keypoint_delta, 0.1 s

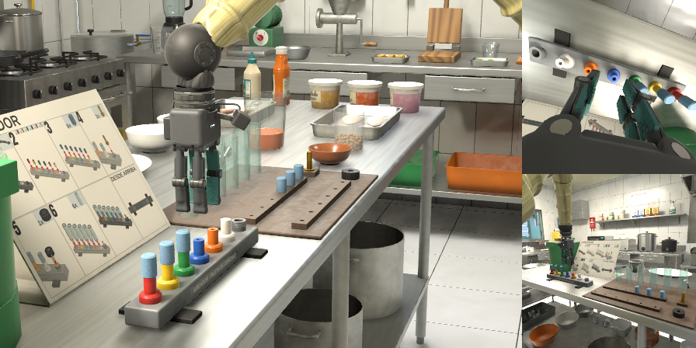R -102 370 1338, 1 100 0, -33 0 -94, 41. Base. Camera 1388, 0 24 97, 100 1 0

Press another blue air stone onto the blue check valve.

R514499551502500500502501500 B500500500
